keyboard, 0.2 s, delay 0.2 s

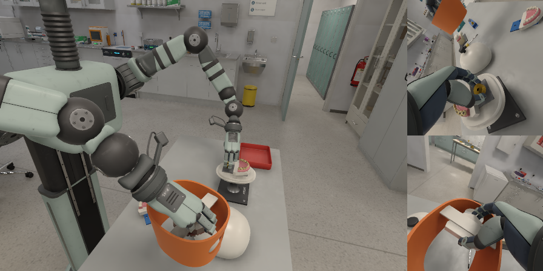R -2 347 301, 24 91 35, 82 0 -57, 54, tips 13 6 104, 20 74 105, 5 71 105, -8 37 47. L 109 472 672, 0 100 0, 6 0 100, 22, tips 12 -26 104, 20 -60 105, 6 -62 105, -8 -34 55. Base. Camera 1448, 2 47 88, 100 -4 0

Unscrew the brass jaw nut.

R> x15 L> s1 q24 x18 thumb 0 -2 -1 index 0 1 -1 middle 0 2 0 ring 0 0 -1
